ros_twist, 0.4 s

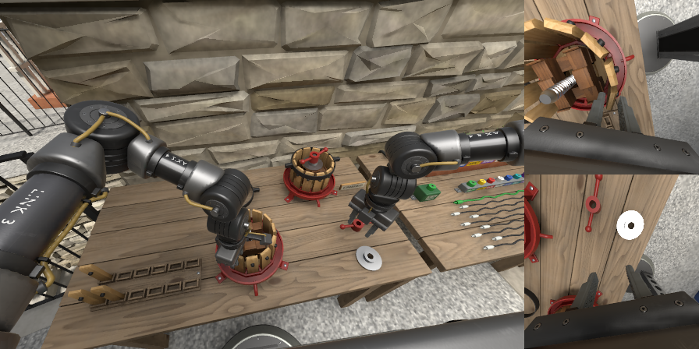R 400 -350 211, -1 1 -100, -83 -56 0, 50. L 364 38 180, 0 1 -100, -90 44 0, 24. Base. Camera 130 -10 774, 68 -8 -73, -12 -99 0

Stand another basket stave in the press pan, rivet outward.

right_twist: {linear: {x: 0.000, y: 0.000, z: 0.000}, angular: {x: 0.00, y: 0.00, z: 0.00}}
right_gripper: {position: 0.050}
left_twist: {linear: {x: -0.008, y: 0.115, z: 0.065}, angular: {x: 0.00, y: 0.00, z: 1.03}}
left_gripper: {position: 0.033}
cmd_vel: {linear: {x: 0.000, y: 0.000}, angular: {z: 0.000}}
